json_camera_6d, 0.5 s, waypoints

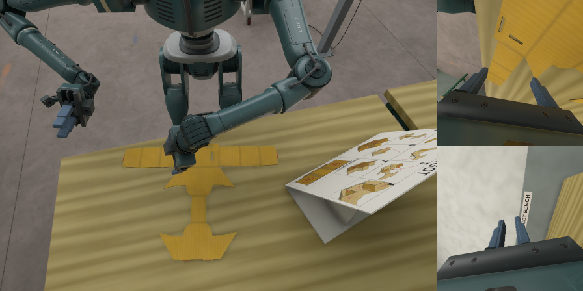R -381 -41 515, 14 70 -70, -22 71 67, 21. L -141 32 654, -44 29 85, 22 95 -22, 91. Base. Camera 1469, -2 -46 -89
{"right": {"position": [-0.381, -0.041, 0.515], "rotation": [-0.965, -0.058, -0.255, -0.219, 0.709, 0.671], "gripper": 0.021}, "left": {"position": [-0.141, 0.032, 0.654], "rotation": [0.873, -0.088, 0.479, 0.215, 0.952, -0.218], "gripper": 0.091}, "base": [0.000, 0.000, 0.000]}

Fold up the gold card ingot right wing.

{"right": {"position": [-0.373, -0.067, 0.536], "rotation": [-0.943, 0.325, 0.075, 0.290, 0.690, 0.663], "gripper": 0.021}, "left": {"position": [-0.188, 0.029, 0.707], "rotation": [1.000, -0.003, -0.001, 0.003, 0.883, -0.470], "gripper": 0.091}, "base": [0.000, 0.000, 0.000]}
